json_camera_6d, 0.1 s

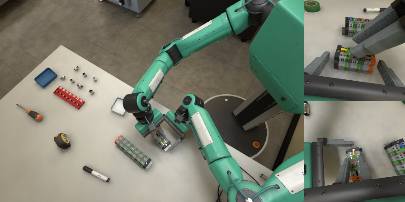R 35 155 697, 45 71 54, -75 63 -20, 20. L 49 168 741, -59 75 29, -66 -66 36, 109. Camera 777, -9 -41 -91
{"right": {"position": [0.035, 0.155, 0.697], "rotation": [0.480, 0.312, -0.820, -0.753, 0.627, -0.202], "gripper": 0.020}, "left": {"position": [0.049, 0.168, 0.741], "rotation": [-0.466, -0.024, -0.884, -0.656, -0.661, 0.364], "gripper": 0.109}}

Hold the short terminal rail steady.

{"right": {"position": [0.036, 0.157, 0.701], "rotation": [0.480, 0.312, -0.820, -0.753, 0.627, -0.202], "gripper": 0.020}, "left": {"position": [0.049, 0.168, 0.741], "rotation": [-0.466, -0.025, -0.884, -0.656, -0.661, 0.364], "gripper": 0.075}}
